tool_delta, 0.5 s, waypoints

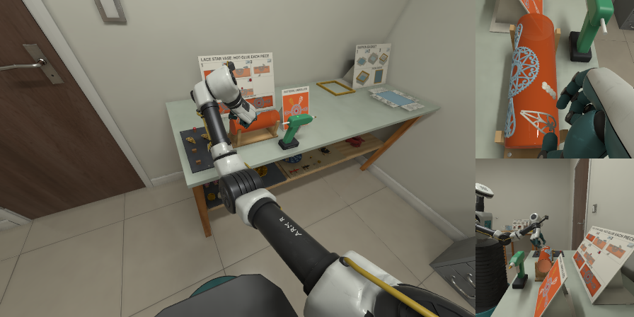R 35 381 563, -19 90 40, 98 19 3, 19, tips 17 23 106, 17 71 108, 6 44 75, -10 40 66, -21 39 59. Base. Camera 506, 5 74 68, 100 -6 0

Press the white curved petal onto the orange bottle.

R500501511500500500499t500500501i500500500m500500500r500500500l500500500 B500500499
